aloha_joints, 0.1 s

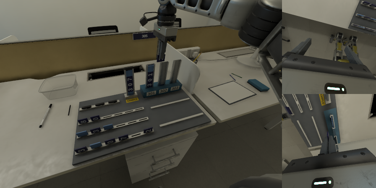R joints 109 33 -103 58 105 -97 -66, 566 -267 247, 0 1 -100, 100 0 0, 3. L joints 143 79 -106 125 120 -113 50, 279 320 303, 0 0 -100, 0 -100 0, 110. Torso joints 321. Base. Head -18 42. Camera 119 -26 461, 71 -23 -67, -31 -95 0
[2.491, 1.382, -1.856, 2.181, 2.087, -1.971, 0.881, 1.00, 1.905, 0.571, -1.792, 1.005, 1.836, -1.688, -1.149, 0.03, 0.321, 0.000, 0.000, 0.000, -0.313, 0.734]

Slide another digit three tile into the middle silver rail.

[2.492, 1.382, -1.856, 2.181, 2.087, -1.971, 0.881, 1.00, 1.880, 0.549, -1.798, 0.868, 1.815, -1.693, -1.263, 0.00, 0.321, 0.000, 0.000, 0.000, -0.313, 0.734]
